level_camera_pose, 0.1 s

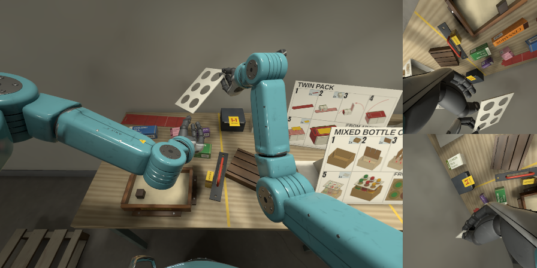R 80 277 535, -37 0 93, -1 100 -1, 0, tips 14 40 124, 23 52 124, 6 54 126. L -28 354 369, 1 -8 100, -50 -86 -6, 20, tips 15 -29 124, 24 -64 125, 6 -65 126. Base. Head 0 48. Camera 648, 0 74 67, 100 0 0
R520569384463500593499600499000t500500500i500500500m500500500 L493589342501492600450414494020t500500500i500500500m500500500 B500500500 E500500

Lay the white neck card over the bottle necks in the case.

Rt502506498i499496498m500498499 L493589345501492600449414494020t500499500m500501499
